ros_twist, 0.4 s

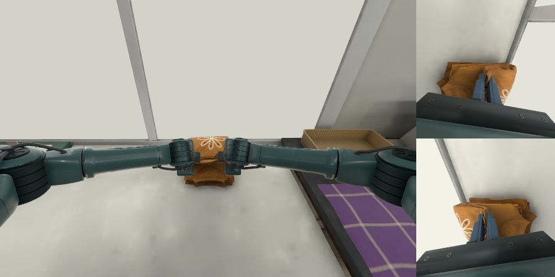R 619 -72 855, 68 3 -73, -73 1 -68, 7. L 618 68 852, 68 -1 -73, 73 1 68, 7. Base. Head 0 35. Camera 117 0 1302, 82 0 -57, 0 -100 0

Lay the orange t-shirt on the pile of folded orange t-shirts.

right_twist: {linear: {x: -0.016, y: -0.002, z: -0.030}, angular: {x: 0.00, y: 0.03, z: 0.00}}
right_gripper: {position: 0.005}
left_twist: {linear: {x: -0.016, y: 0.000, z: -0.029}, angular: {x: 0.00, y: 0.05, z: 0.00}}
left_gripper: {position: 0.004}
cmd_vel: {linear: {x: 0.000, y: 0.000}, angular: {z: 0.000}}
head: {pan: 0.00, tilt: 0.00}
